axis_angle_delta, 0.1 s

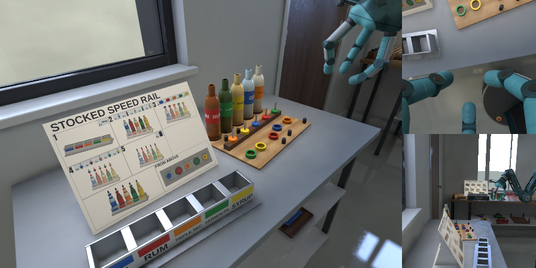R 509 -92 345, 27 -6 -96, -92 -32 -24, 44, tips 0 -30 152, 26 15 153, -26 15 153. Base. Camera 596 484 503, 36 -77 -52, -92 -39 -6

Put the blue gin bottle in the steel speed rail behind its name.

position: 0.2 0.2 0.0; rotation: -0.56 0.83 -0.03 0.2; gripper: 4.5; index: 0.0 0.0 0.0; middle: 0.0 0.0 0.0
base: 4.5 0.2 6.0
